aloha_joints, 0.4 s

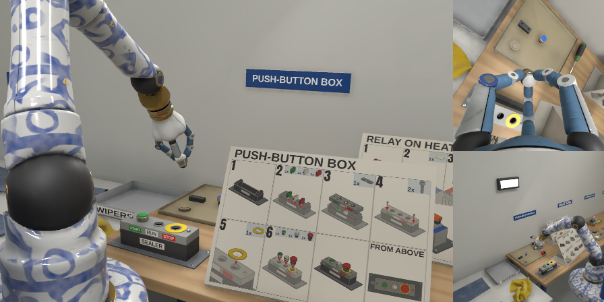R joints -46 25 -46 111 23 20 82, 607 41 197, 54 -10 -84, -7 -99 7, 20, tips 0 -17 145, 14 9 145, -18 10 145. Torso joints 581. Base. Camera -380 -376 468, 93 28 -23, 29 -96 3
[-0.809, 0.445, -0.800, 1.930, 0.399, 0.352, 1.433, 0.14, 0.000, -0.017, 0.145, 0.014, 0.009, 0.145, -0.018, 0.010, 0.145, 0.581, 0.000, 0.000, 0.000]

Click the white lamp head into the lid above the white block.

[-0.788, 0.468, -0.684, 1.866, 0.094, 0.667, 2.125, 0.15, -0.001, 0.011, 0.128, -0.019, -0.009, 0.118, 0.019, -0.013, 0.112, 0.581, 0.000, 0.000, 0.000]
